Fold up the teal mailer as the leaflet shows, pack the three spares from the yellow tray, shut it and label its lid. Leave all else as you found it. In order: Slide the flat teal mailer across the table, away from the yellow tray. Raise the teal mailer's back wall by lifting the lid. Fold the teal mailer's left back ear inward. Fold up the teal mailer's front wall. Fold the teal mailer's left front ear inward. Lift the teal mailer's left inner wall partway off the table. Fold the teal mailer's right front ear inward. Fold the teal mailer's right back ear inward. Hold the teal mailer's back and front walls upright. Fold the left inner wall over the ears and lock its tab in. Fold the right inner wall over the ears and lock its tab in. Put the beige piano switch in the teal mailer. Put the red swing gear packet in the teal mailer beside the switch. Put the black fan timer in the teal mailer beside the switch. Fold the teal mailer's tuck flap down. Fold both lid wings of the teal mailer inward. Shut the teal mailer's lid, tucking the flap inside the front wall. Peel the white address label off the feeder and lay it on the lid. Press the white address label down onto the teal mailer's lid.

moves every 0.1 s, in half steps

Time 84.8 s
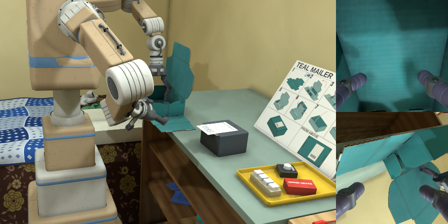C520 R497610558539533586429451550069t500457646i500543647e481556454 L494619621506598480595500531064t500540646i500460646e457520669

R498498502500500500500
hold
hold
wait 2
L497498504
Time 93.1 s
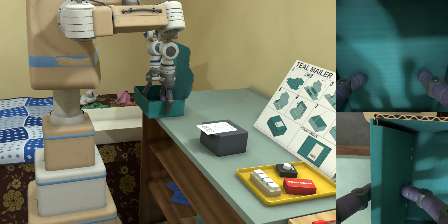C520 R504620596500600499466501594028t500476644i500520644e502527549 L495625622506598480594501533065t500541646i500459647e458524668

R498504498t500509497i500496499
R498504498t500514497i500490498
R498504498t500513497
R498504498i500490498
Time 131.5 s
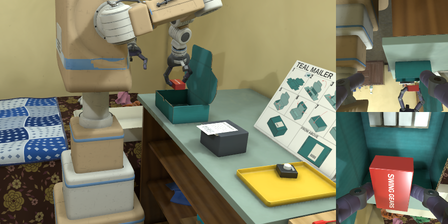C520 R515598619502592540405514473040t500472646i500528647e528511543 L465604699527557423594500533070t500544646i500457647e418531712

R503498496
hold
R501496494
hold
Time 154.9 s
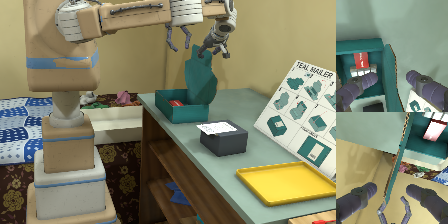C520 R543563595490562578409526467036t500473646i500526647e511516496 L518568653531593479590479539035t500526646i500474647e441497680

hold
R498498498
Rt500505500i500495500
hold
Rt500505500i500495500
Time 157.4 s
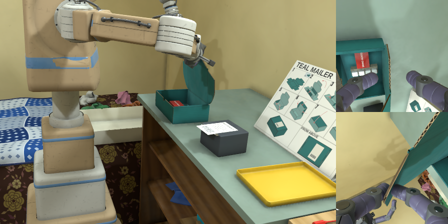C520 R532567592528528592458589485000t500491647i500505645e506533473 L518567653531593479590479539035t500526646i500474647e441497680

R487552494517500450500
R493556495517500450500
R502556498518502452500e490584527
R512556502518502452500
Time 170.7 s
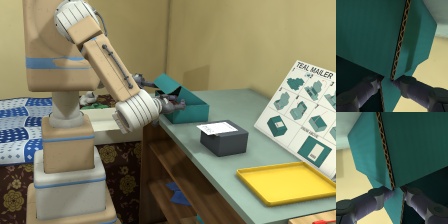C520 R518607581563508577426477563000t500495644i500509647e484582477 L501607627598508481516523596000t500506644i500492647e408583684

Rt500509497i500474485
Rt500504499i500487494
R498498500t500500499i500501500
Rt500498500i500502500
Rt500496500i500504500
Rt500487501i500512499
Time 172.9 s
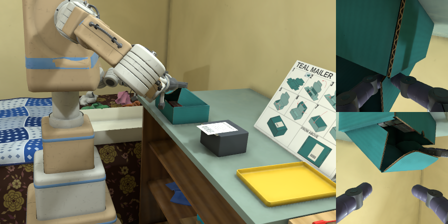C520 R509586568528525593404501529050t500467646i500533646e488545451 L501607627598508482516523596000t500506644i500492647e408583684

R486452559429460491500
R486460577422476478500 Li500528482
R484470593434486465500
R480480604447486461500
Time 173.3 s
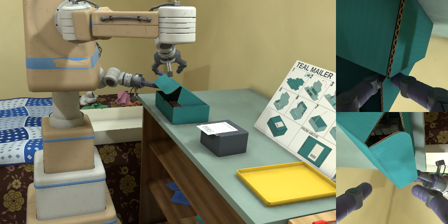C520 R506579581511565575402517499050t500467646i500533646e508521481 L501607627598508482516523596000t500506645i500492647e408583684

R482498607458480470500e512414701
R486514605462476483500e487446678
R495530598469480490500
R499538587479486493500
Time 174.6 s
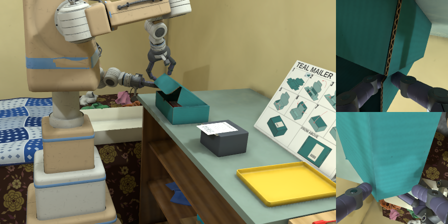C520 R498591616513587548410531469050t500467646i500533646e505513533 L501607627598508482516523596000t500506645i500492647e408583684

hold
R501496496
Li500529481
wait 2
L496498497t500494498i500521488
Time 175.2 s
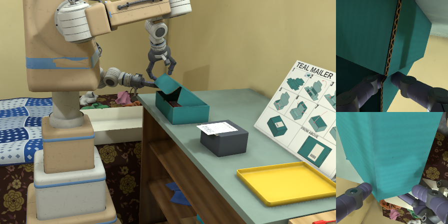C520 R499591616513587548410531469050t500467646i500533646e505513533 L501607627598508482516523596000t500506645i500492647e408583684

L492496499t500498499i500507497
L471496502t500501500i500499500
L449494505t500503500i500497500
L438492508t500506500i500495499
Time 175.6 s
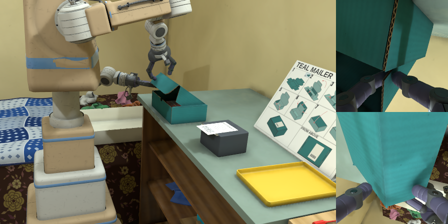C520 R499591616513587548410531469050t500467646i500533646e505513533 L494607628598508481516523596004t500509645i500487648e404583686

L442492513502502500500t500519500i500483498
L455494532510518503500t500526501i500470497e472438557
L475494549519534509500t500533501i500465498
L495500552524542513500t500538501i500464500
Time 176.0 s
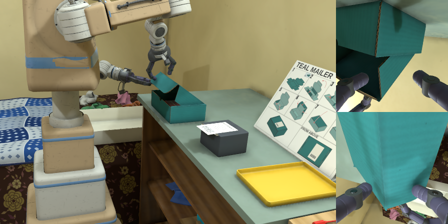C520 R499591616513587548410531469050t500467646i500533646e505513533 L486606636593515467531515594067t500541647i500457646e397570697

L509506541524544515500t500540499i500464500
L522512531526544516500t500536493i500463493
L531516522526544516500t500534485i500462484
Ri500500501 L536516521526544516500t500529481i500469482
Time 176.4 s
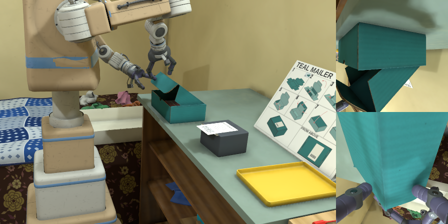C520 R499591616513587548410531469050t500467646i500533646e505513532 L490609641579530446556504583126t500583640i500417641e399553705

L534514519524544517500
L536514517526544518500
L537516513526542516500i500497498
L540518505526544516500
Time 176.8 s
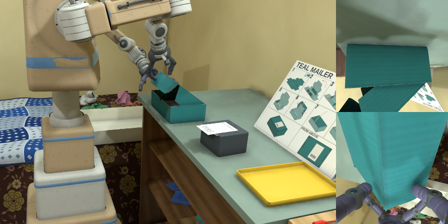C520 R499591616513587548410531469050t500467646i500533647e505513532 L498615645551551430581498558126t500602626i500397628e412547704

L543520496526544516500
L544520490526542516500
L540518485526540516500
Ri500500499 L529510476517524508500
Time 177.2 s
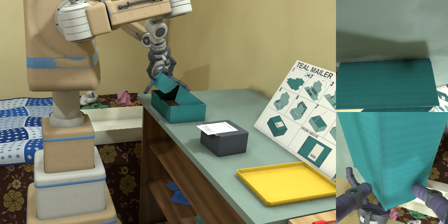C520 R499591616513587548410531469050t500467646i500533647e505513533 L506619644525565429594500533126t500602626i500397628e437542693

L519504464508508503500
Ri500499499 L509504459
L510502457
L512502455
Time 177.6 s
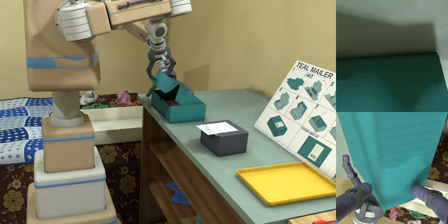C520 R498591616513587548410531469049t500467646i500533646e505513533 L509621635522568430595500530126t500602626i500397629e443542688

L511502459
L508500473
hold
Li500502501
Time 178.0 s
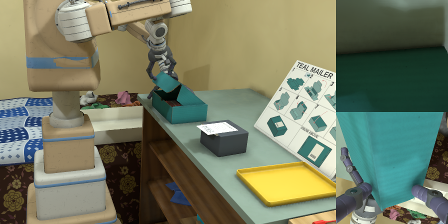C520 R499591616513587548410531469049t500467646i500533646e505513533 L511621630522568430595500530126t500602626i500396628e445543686

Ri500500501
Li500502501
hold
L499496496
hold
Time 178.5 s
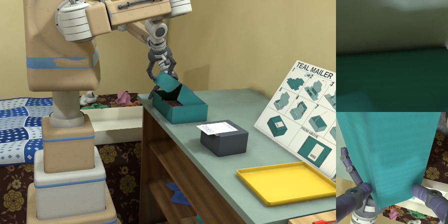C520 R499591616513587548410531469049t500467646i500533647e505513533 L511621630522568430595500530126t500602626i500400630e445543686

L501496496i500498498
Li500497498
hold
Li500497498
Lt500488510i500501500
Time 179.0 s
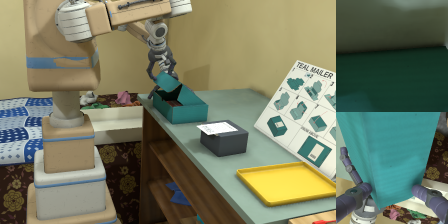C520 R499591616513587548410531469050t500467646i500533647e505513533 L511621630522568430595500530126t500601626i500396628e445543685

Ri500500499
Lt500489509i500501501
Lt500497502i500501501
Lt500499500i500505504
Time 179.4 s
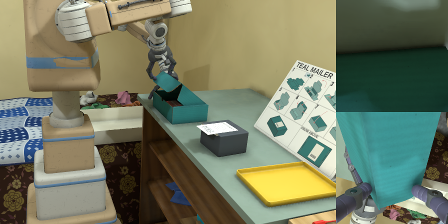C520 R499591616513587548410531469050t500466646i500533646e505513533 L511621630522568430595500530126t500590636i500399629e445543686

Rt500500501 Lt500497501i500510506
R501498496499498492500 Li500509506
R503500494501494480500
R509506495499494478500i500500501 Lt500497502i500505504
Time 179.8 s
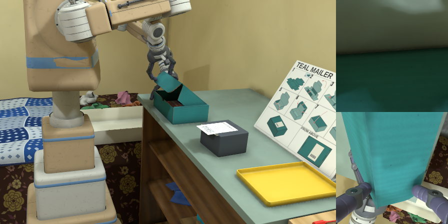C520 R499591616519585549414539467050t500466647i500533646e504512534 L511621630522568430595500530126t500587637i500405634e445543686

R514514500494498485500 L499498496i500504503
R521516507486502498500 Li500503502
R525516509483506510500t500500499
R517516506487504508500
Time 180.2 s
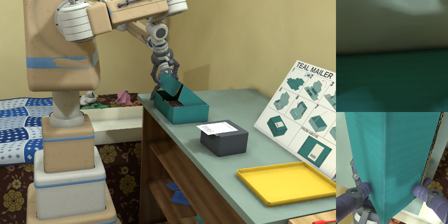C520 R504595617519590540413534465051t500466646i500534647e502513539 L511621630522568430595500530126t500586638i500406634e445543685

R502518500497502496500
R495522495504502484500t500501500
R491524493506500483500t500501500
R491524493506500487500i500498500
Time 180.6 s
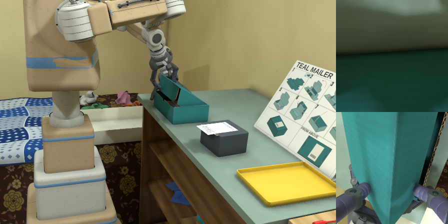C520 R503600617527587541416543465052t500466646i500534647e501515542 L511621630522568430595500530126t500586638i500406634e445543685

R489524492505500491500 Lt500498502
R487520492500500500500t500502500
R485516492494500515500i500497499 Lt500497502
R485510492488500527500t500502500 Lt500496502i500503502
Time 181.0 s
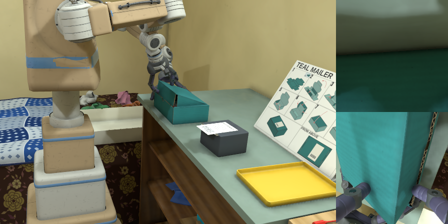C520 R501604616523589539414538465051t500465646i500532647e501518542 L511621630522568430595500530126t500586638i500406634e445543685

R485508492486500532500t500505499i500493498
R487506492488500533500t500502500i500501500 Li500504502
R489506494488500533500t500503500
R491510495486500532500t500503500 Lt500499501
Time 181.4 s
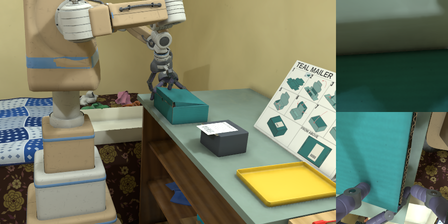C520 R498606615501595530408513463051t500464646i500532646e501520542 L511621630522568430595500530126t500585639i500407634e445543686

R493514495485500534500 Lt500498501i500504503
R493512495490500527500t500504499 Li500505503
Rt500504500
R497500496499500504500
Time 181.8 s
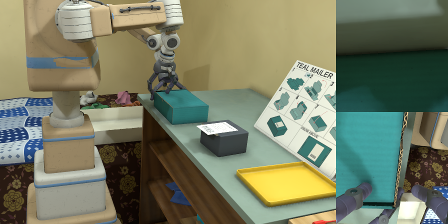C520 R497608614487596525407497462049t500467646i500533646e500523545 L511621630522568430595500530126t500584639i500407634e445543686

hold
hold
R498486498 Li500503502
R498472498t500501500 L498496502t500499500i500501501
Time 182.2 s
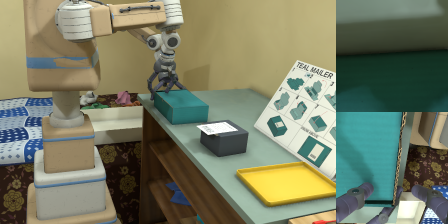C520 R497606615486596524407496462047t500469646i500533646e500523545 L511621630522568430595500530126t500584639i500407634e445543686

R499456496t500499500 L489494519t500501499i500499499
R497448496t500498500 L481490536t500504497i500496498
R496444497e492458499 L478488546t500510493
R498446498e490460501 L480488546t500510493
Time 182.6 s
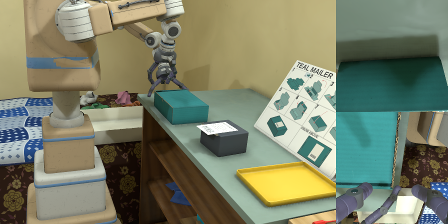C520 R497596614487596525407497462049t500467646i500533646e499516544 L508620638522568430595500530126t500590635i500404633e441542689

R499466496e494480503 L486492526t500508495e495490507
hold
R501498496500500500500 Lt500502499
hold
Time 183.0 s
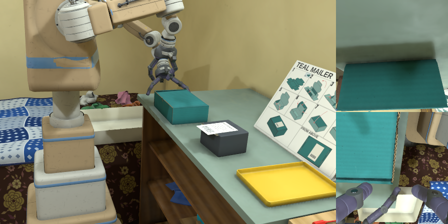C520 R497593614486596524407497462049t500467646i500533646e499513544 L507620641522568430595500530126t500596631i500403632e440540691

R503496490502498498500t500506500i500494500
R532492456515492492500t500502500i500498500
R566488416530486486500t500506499i500492499
R579492393539482483500t500505500i500495500
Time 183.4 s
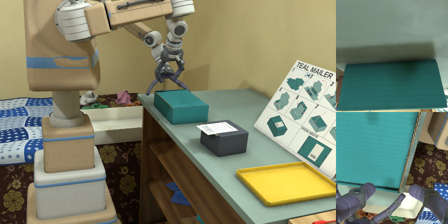C520 R507592603491592537411509456039t500472646i500528646e507513528 L507620641522568430595500530126t500596631i500403632e440540691

R575500389539482483500
R573506389537484479500t500504500i500496500
R571506390535484476500i500496499
R573506389536484474500t500508498i500489497
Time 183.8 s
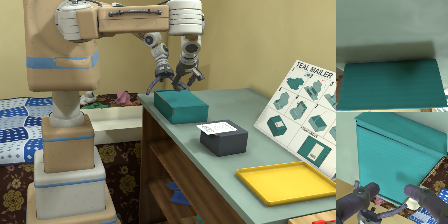C520 R523593581499580560420536451029t500477646i500522646e511521490 L507619641522568430595500530126t500596631i500403632e440540691

R575504389536486472500t500502500i500498500e458540357
R577500387538486469500t500506498i500493498
R577492393539486467500t500497501i500504502
R576484397539490461500
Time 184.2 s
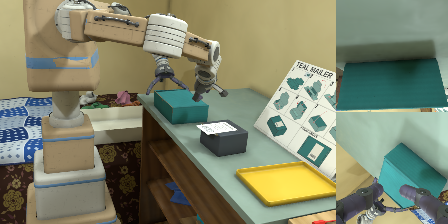C520 R540592557509558581438566459022t500480645i500519645e500530462 L507619640522568430595500530126t500596631i500403632e440540691

R572476395540492457500 L498498502
R556472392541494451500
R539474386539498447500
R505488382535504450500
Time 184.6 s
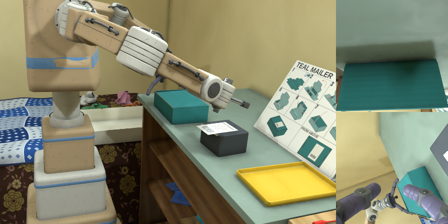C520 R551586533522528593469593480027t500478646i500522647e487537449 L507620640522568430595500530126t500596631i500403632e440540691

R475508382530506456500
R450528389525506463500
R437542399520506470500
R429550408515506476500
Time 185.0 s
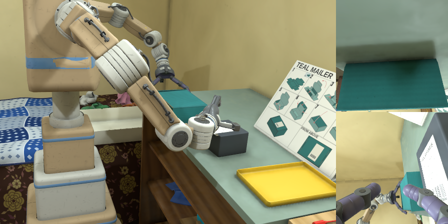C520 R541593509531507595493600495028t500478646i500522647e477544443 L507619640522568430595500530126t500596631i500403632e440540691

R430550420513506481500
R450534451509504489500
R478514487
hold
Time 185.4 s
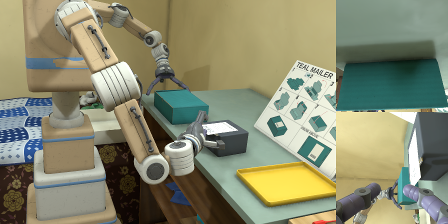C520 R533599500534500594501600500028t500478646i500522647e474556445 L507619640522568430595500530126t500596631i500403632e440540691

R497498508
hold
R497500504
R501518510
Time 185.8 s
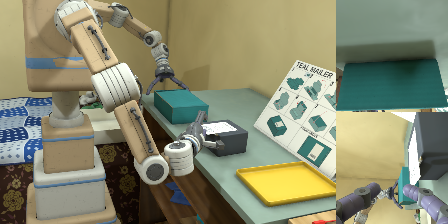C520 R533600500534500594500600500028t500478646i500522647e474557445 L507619640522568430595500530126t500596631i500403632e440540691

R503540521
R506546531500502500500e501546526
R509542538e499534520
R509524539
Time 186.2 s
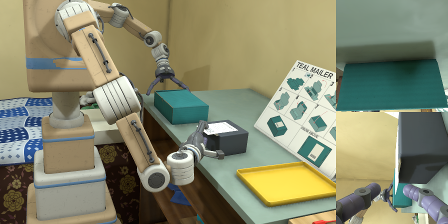C520 R535609507534499594500600501028t500478646i500522647e474566450 L507620640522568430595500530126t500596631i500403632e440540691

R511510538
R511502536
R510498532
R503496521
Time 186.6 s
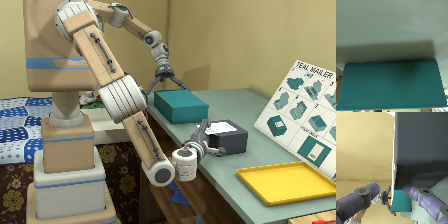C520 R538610514535499594500600501028t500478646i500522647e477566452 L507619640522568430595500530126t500596631i500403632e440540691

hold
R498496500
hold
Rt500504500i500495500
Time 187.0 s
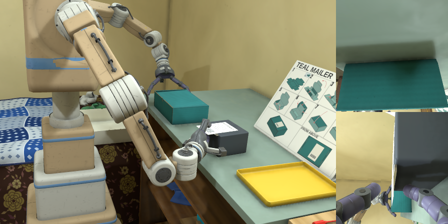C520 R538610514535500594500600500027t500478646i500522647e477566452 L507619640522568430595500530126t500596631i500403632e440540691

R498496502t500505500
Ri500495500
Rt500505500i500495500
Rt500505500i500495500
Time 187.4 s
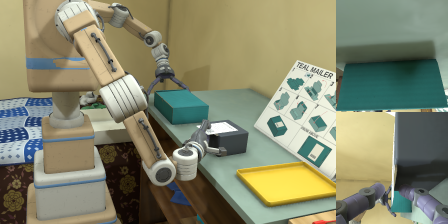C520 R538610514535500594500600500015t500484646i500516647e477566452 L507619640522568430595500530126t500596631i500403632e440540691

Rt500505500i500495500
Rt500505500i500495500
Rt500505500i500495500
Rt500505500i500495500
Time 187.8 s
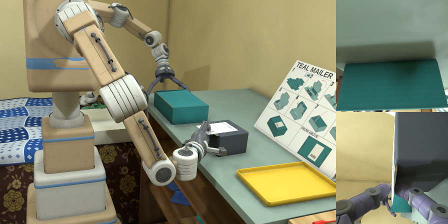C520 R538610514535500594500600500003t500491646i500510647e477566452 L507619640522568430595500530126t500596631i500403632e440540691

Rt500505500i500495500
Rt500502500i500497500
R494486499t500503499i500494498
R492474499t500506497i500490495
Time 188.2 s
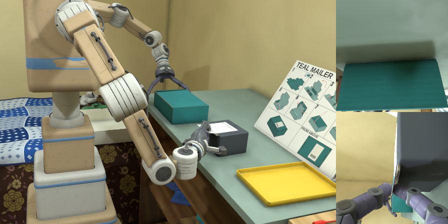C520 R538609514535500594500600500000t500493646i500508647e477565452 L507620640522568430595500530126t500596631i500403632e440540691

R490460499t500508496i500486493
R490450497
R492442499t500508496i500487494
R492442499
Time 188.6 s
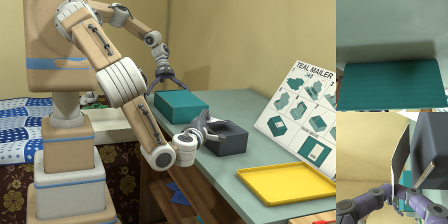C520 R536598514535500594500600500000t500494645i500506646e477554446 L507619640522568430595500530126t500596631i500403632e440540691

R494460499
R496482501
R498494502
hold
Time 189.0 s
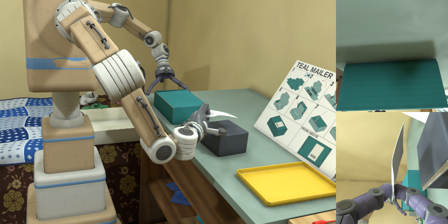C520 R536595513535500594500600500000t500494645i500506646e476550443 L507620640522568430595500530126t500596631i500403632e440540691

hold
hold
R496496503
R495496505
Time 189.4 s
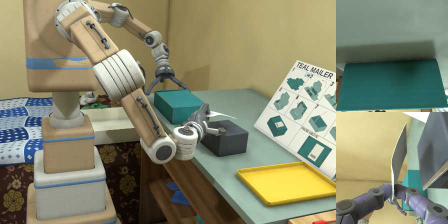C520 R536595514535500594500600500000t500494645i500506646e476550443 L507619640522568430595500530126t500596631i500403632e440540691

hold
hold
R487478541499502504500 L501474508502498498500t500496503i500503501
R475458583497504510500 L502450514504496497500t500488509i500512507
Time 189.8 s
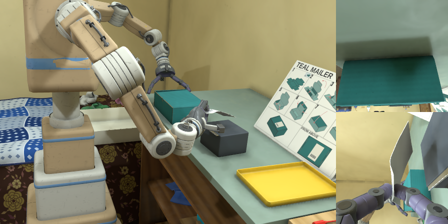C520 R535594517535500594499600501000t500494645i500506646e475548443 L508618641523569431595499531126t500595632i500404633e440539691

R464456604495504509500 L504438517504494497500t500488509i500512507
R460466604495504509500 L506442513504492497500t500489508i500511508
R462474606495504507500 L514444504507490495500t500489507i500511508
R464480606497502508500 L523446495509490493500t500490506i500511507
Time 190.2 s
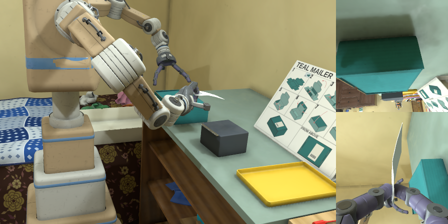C520 R527586543539506592491600497000t500494645i500506646e476544442 L511604643530571436593494537126t500579644i500419643e436532695

R466484608497502508500 L530456484511488491500t500491504i500513505
R468488607495502507500e545534542 L536466470511486491500t500492501i500514502
R470492607495502507500e551540555 L537476464511486491500t500494500i500511501
R470496609497502508500e554546566 L538482459509488491500t500496500i500512500
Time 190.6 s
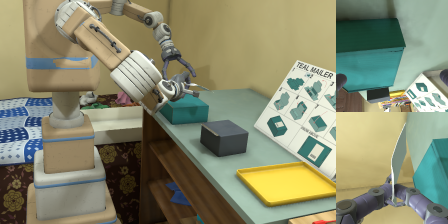C520 R522585566540510591486599495000t500494645i500506646e485551451 L519598637540574446588485545117t500569646i500435647e439527693

R468504609497502508500 L538484457507490493500t500494500i500512500
R468510609495502507500 L538484457507490495500t500490500i500512500
R468520605495502509500 L536482456507492495500t500491500i500512500e537488463
R470526593495502509500 L531484460505494495500t500492500i500512500e533488464
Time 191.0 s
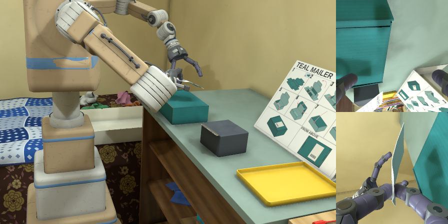C520 R515589589540515590479598493000t500494645i500506646e494563468 L528595628546574452584479549092t500558646i500450647e446526686

R478518560497500506500 L520488474503496496500t500493500i500512500
Lt500493500i500512500
L496496497t500492500i500512500
Lt500491500i500512500
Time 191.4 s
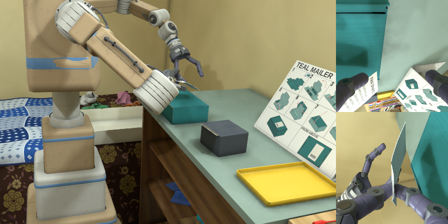C520 R514590594539517590478597492000t500494645i500506646e496568476 L530594626548574453584478550068t500549646i500464647e448524683

Lt500491500i500512500
Lt500491500i500512500
L498498502t500491500i500510500
R500500498 L496498503t500488500i500505500
